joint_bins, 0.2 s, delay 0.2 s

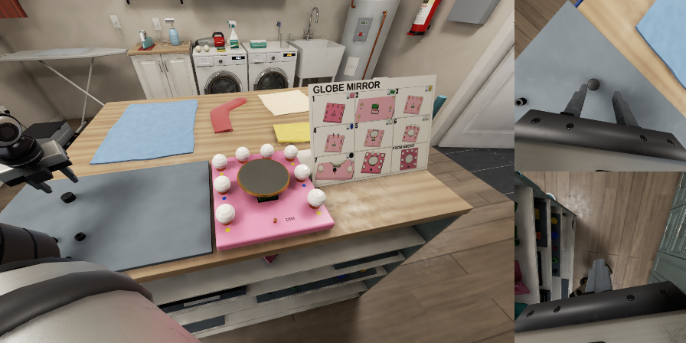R joints 118 109 -115 138 -104 92 -121, 271 -401 1013, 15 -9 -98, -50 -87 0, 0. L joints 108 127 -105 103 65 -78 49, 181 666 981, 12 32 -94, 94 -34 0, 46. Torso joints 473. Base. Head 28 43. Camera 113 39 1351, 65 34 -68, 47 -88 0

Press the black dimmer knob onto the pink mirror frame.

128 128 128 128 128 128 128 0 128 128 124 126 128 132 127 108 128 128 128 128 128 128
